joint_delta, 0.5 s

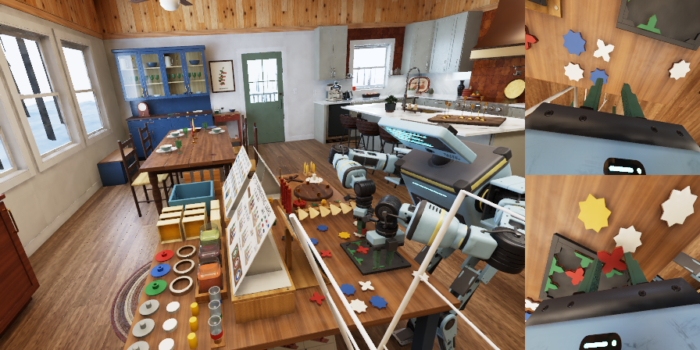R joints 135 31 -106 119 -83 77 -40, 419 -107 61, 0 -1 -100, -82 -57 1, 42. L joints 121 35 -79 89 89 -102 -43, 563 193 131, 0 1 -100, -99 13 0, 34. Torso joints 358. Base. Camera 1159 812 763, -27 -90 -35, -95 31 -6

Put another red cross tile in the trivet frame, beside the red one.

R480345517418508487554497 L501500501500501499501500 T499
